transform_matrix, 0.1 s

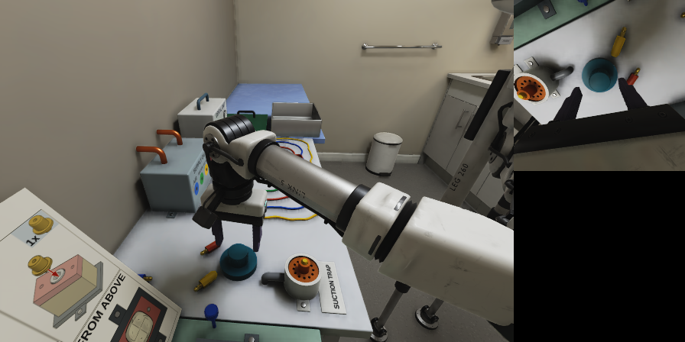R 767 -97 71, 0 1 -100, 90 -44 0, 67. Camera 805 233 438, -20 -83 -52, -97 24 -1
matrix: 0.442 0.897 0.001 0.767 0.897 -0.442 0.006 -0.097 0.006 -0.001 -1.000 0.071; gripper: 0.067

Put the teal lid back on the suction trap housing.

matrix: 0.442 0.897 0.002 0.767 0.897 -0.442 0.005 -0.097 0.006 -0.001 -1.000 0.048
